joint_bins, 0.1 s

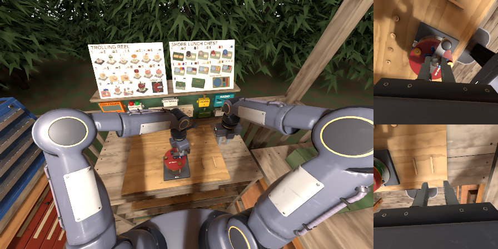R joints -11 13 -9 104 -20 65 11, 415 -249 214, 0 0 -100, 0 -100 0, 31. L joints -19 41 25 94 -35 67 -11, 416 -28 174, 0 0 -100, -94 -34 0, 20. Torso joints 566. Base. Camera 54 -12 723, 71 -10 -70, -14 -99 0

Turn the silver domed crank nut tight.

128 128 128 128 128 128 128 71 134 130 137 128 123 131 88 0 128 128 128 128
